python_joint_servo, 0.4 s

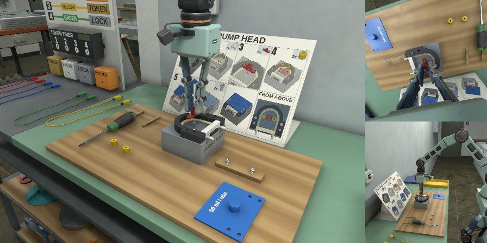R joints 15 38 12 93 -10 50 1, 563 -60 940, 1 0 -100, 0 100 0, 16. Torso joints 377. Base. Camera 65 -375 1191, 73 51 -45, 57 -82 0
arm.servo_j([0.267, 0.657, 0.214, 1.622, -0.169, 0.873, 0.009])
arm.gripper.move(0.016)
torso.move(0.377)
base.move(0.000, 0.000, 0.000)

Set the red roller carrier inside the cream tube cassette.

arm.servo_j([0.277, 0.694, 0.226, 1.631, -0.194, 0.832, 0.027])
arm.gripper.move(0.010)
